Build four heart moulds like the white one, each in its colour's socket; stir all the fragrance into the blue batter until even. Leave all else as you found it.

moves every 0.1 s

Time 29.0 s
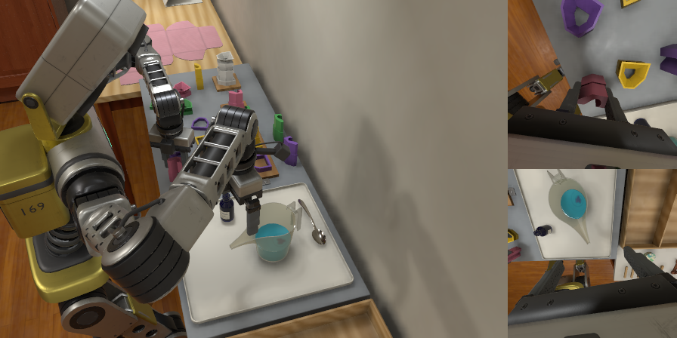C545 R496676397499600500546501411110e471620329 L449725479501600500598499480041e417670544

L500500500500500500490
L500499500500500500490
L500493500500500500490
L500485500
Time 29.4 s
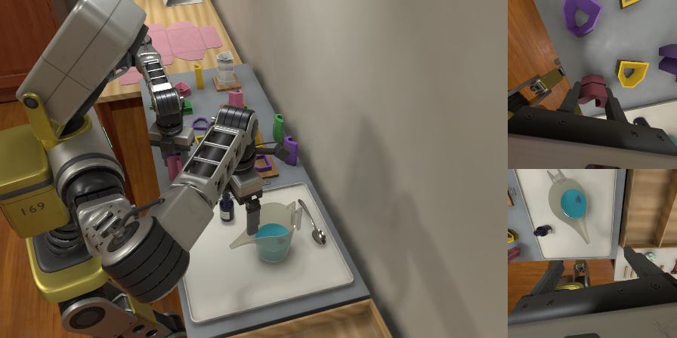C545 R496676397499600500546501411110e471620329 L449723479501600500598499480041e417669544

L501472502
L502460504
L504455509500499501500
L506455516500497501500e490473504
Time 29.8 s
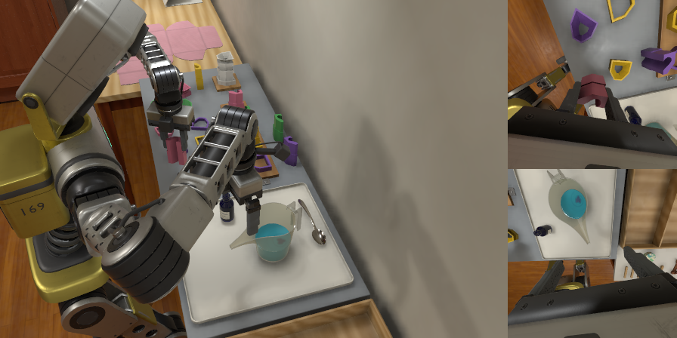C545 R496676397499600500546501411110e471620329 L450708481501600500598500480041e417661545

L511459525500495500500
L515466533500494500500
L518478541500493500500
L520488547500493500500
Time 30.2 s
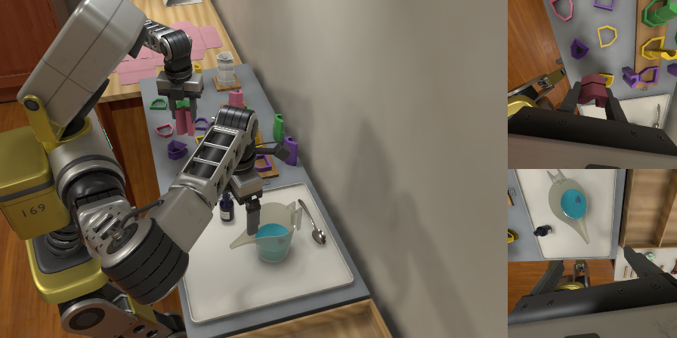C545 R496676397499600500546501411110e470620329 L456693498500600500599500490041e409655548

L521495549500492500500
L522498550501492499500
L521500550501492500500
L521500550501492500500e496498501
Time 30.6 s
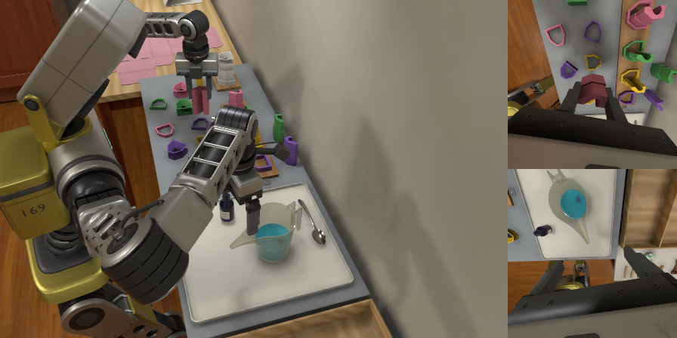C545 R496676397499600500546501411110e470620329 L465692520500600499600500502041e403656550

L522500550501492500500
L523499550501492499500
L523500549501492499500
L522501549501491500500
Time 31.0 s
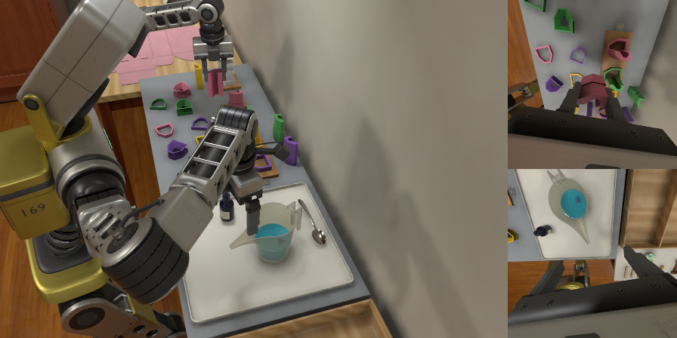C545 R496676397499600500546501411110e470620329 L474691542500600500599500514041e405656549

L521502548501492500500
L521504546501492499500
L520508542501493499500
L518514536501494500500
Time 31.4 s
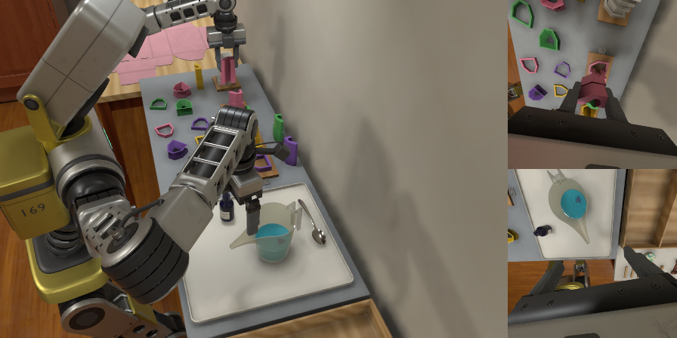C545 R496676397499600500546501411110e470620329 L482694561500600499597500525041e413655547

L514524523501496500500
L508532509
L504536501e499512501
L502535498
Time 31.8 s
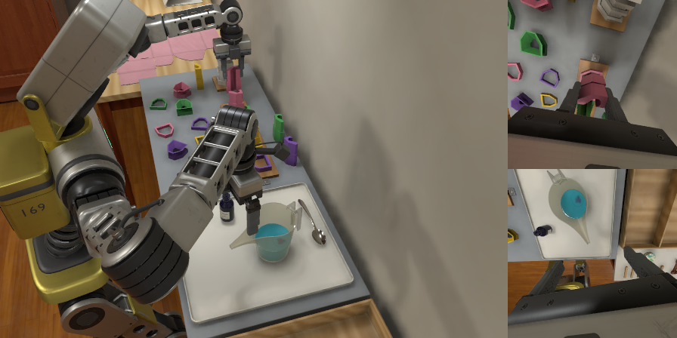C545 R496676397499600500546501411110e470620329 L485706565500600500596500528041e416660545

L501527497
L501518497
L501509498
hold
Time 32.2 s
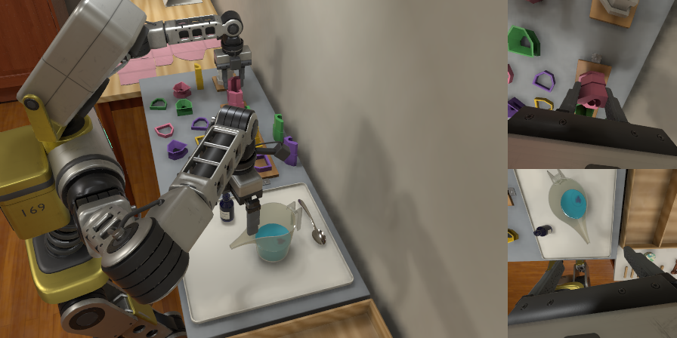C545 R496676397499600500546501411110e470620329 L486714564500600500596500528041e416663545

hold
hold
L501503497500499500500
L501506494
L501508493
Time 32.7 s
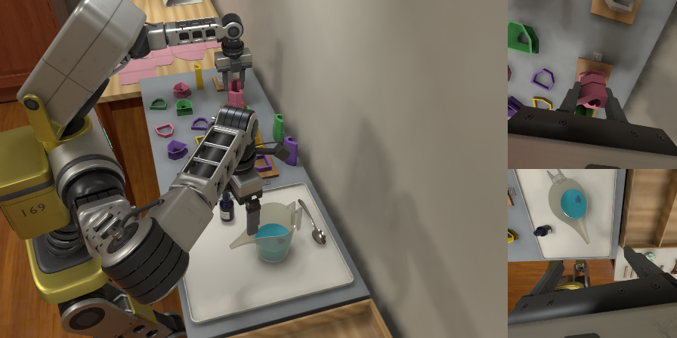C545 R496676397499600500546501411110e470620329 L486716563500600500596500529041e416664545

L501509495501500500500
L501511498
L500512500
L500511500
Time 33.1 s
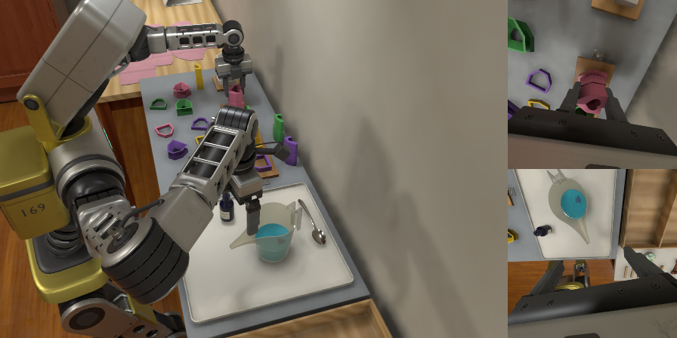C545 R496676397499600500546501411110e470620329 L486721562500600501596499529041e416666545

L500508500
L500505500
hold
hold
L500501500500500500516
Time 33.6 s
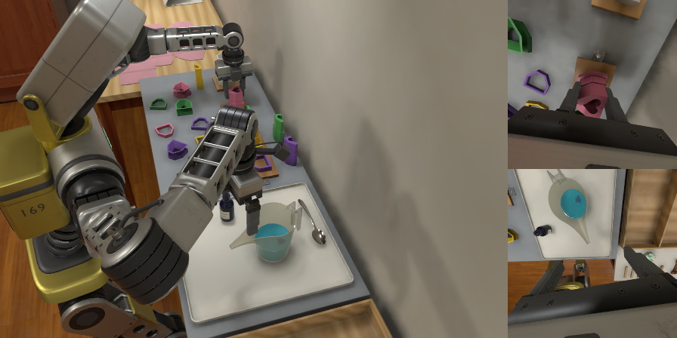C545 R496676397499600500546501411110e470620329 L486722562500600501596499529041e416667545

hold
hold
hold
L500499500
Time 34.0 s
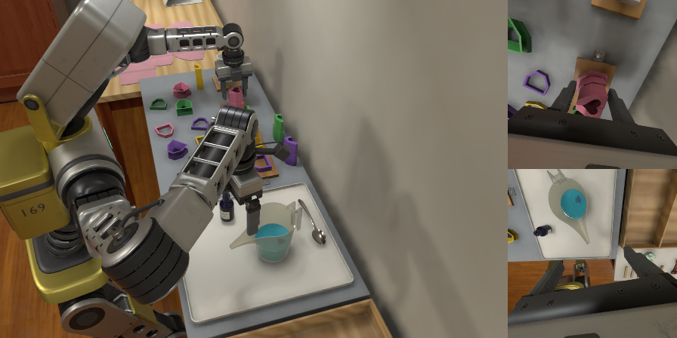C545 R496676397499600500546501411110e470620329 L486723562501600501596499529057e416667545

L500493500
L500485500
L499472501500499500500
L497463504500496500500
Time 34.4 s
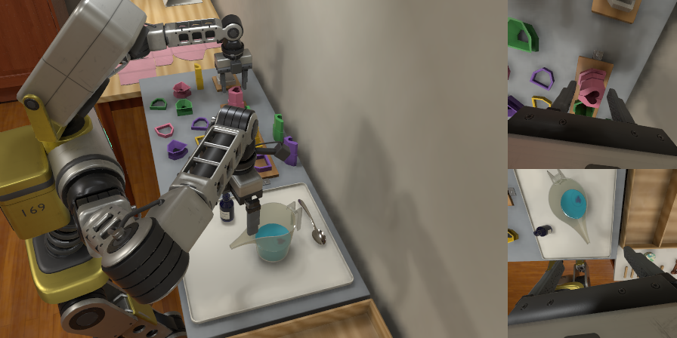C545 R496676397499600500546501411110e470620329 L486714562501600501595499530057e416665545

L487465515499483500500
L477474528499470500503e486486507
L470484536500462500500
L467493538500458501500
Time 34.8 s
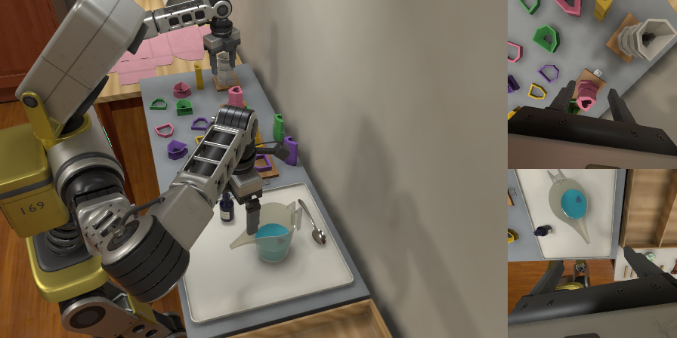C545 R496676397499600500546501411110e471619329 L475704574500600501572499570060e410659548

L466499539499457501500
L467500540500457500500
L467503539500457500500
L469506537500459500503
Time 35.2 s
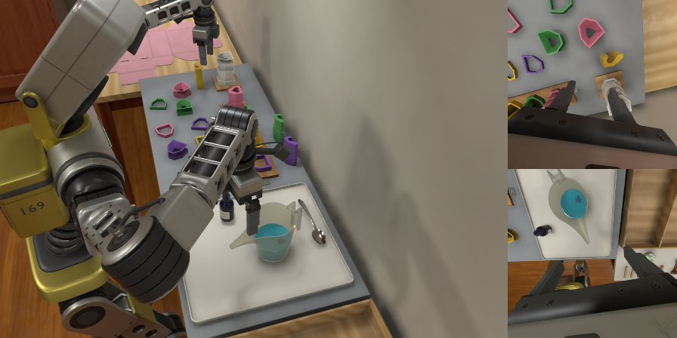C545 R496676397499600500546501411110e471619329 L460704591500600499515501599061e403660550

L473513533500464500500
L477518527500471500500
L486519516500483501500
L496516506500494501500
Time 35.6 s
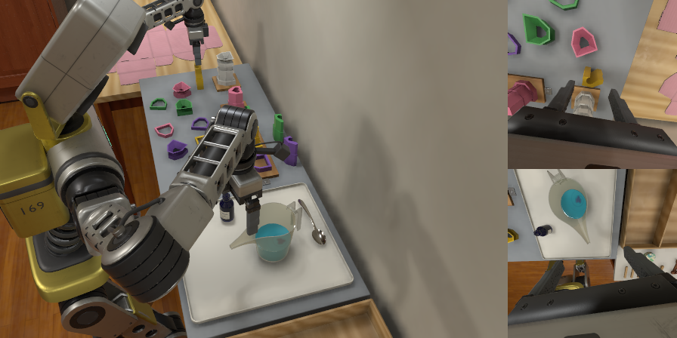C545 R496676397499600500546501411110e471619329 L452712601500600499479501598063e401662551

L501509500501499500500
hold
hold
hold
hold
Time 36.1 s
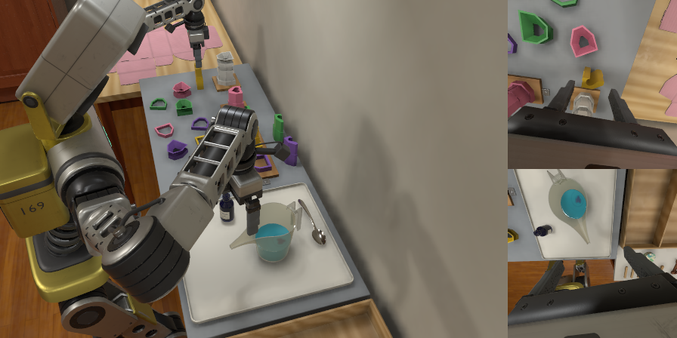C545 R496676397499600500546501411110e471619329 L453713601500600500479500598063e401663551

L500500500
L500503500
L500509500
L500517500
L500523500
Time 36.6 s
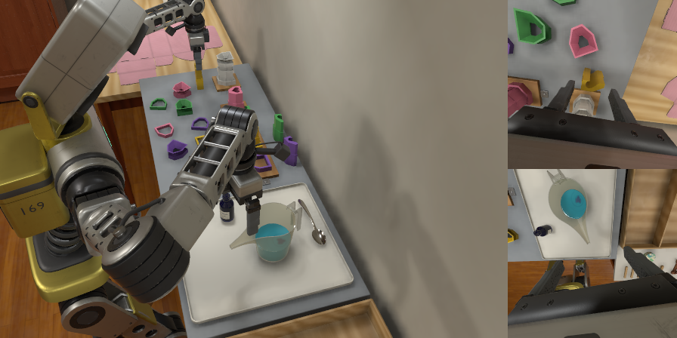C545 R496676397499600500546501411110e471619329 L452717601500600500479500598063e401665551

L500524500
L500518500
L500511499500500500460
L500504500500500500460
